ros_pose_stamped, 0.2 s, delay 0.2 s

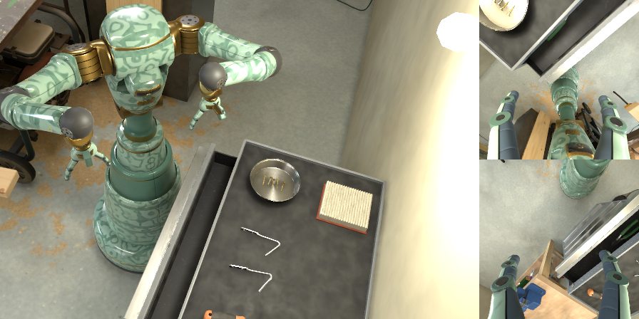R 402 -271 1206, 0 0 -100, 0 100 0, 83, tips 0 -50 96, 0 49 97. L 350 72 1164, 0 0 -100, 0 -100 0, 83, tips 0 50 96, 0 -49 97. Camera 1097 -378 2196, -47 36 -80, 48 87 12
right_pose: {position: {x: 0.4016, y: -0.2706, z: 1.2057}, orientation: {x: 0.000, y: -1.000, z: 0.000, w: 0.002}}
right_gripper: {position: 0.0832}
right_thumb: {thumb_x: 0.0000, thumb_y: -0.0495, thumb_z: 0.0964}
right_index: {index_x: 0.0000, index_y: 0.0490, index_z: 0.0969}
left_pose: {position: {x: 0.3504, y: 0.0716, z: 1.1642}, orientation: {x: -1.000, y: 0.000, z: 0.001, w: 0.000}}
left_gripper: {position: 0.0832}
left_thumb: {thumb_x: 0.0000, thumb_y: 0.0497, thumb_z: 0.0964}
left_index: {index_x: 0.0000, index_y: -0.0493, index_z: 0.0967}

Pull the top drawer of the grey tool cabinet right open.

right_pose: {position: {x: 0.4181, y: -0.2332, z: 1.1609}, orientation: {x: -0.078, y: -0.997, z: 0.000, w: -0.001}}
right_gripper: {position: 0.0753}
right_thumb: {thumb_x: 0.0000, thumb_y: -0.0431, thumb_z: 0.0966}
right_index: {index_x: 0.0000, index_y: 0.0420, index_z: 0.0971}
left_pose: {position: {x: 0.3505, y: 0.0717, z: 1.1648}, orientation: {x: -1.000, y: 0.000, z: 0.001, w: 0.000}}
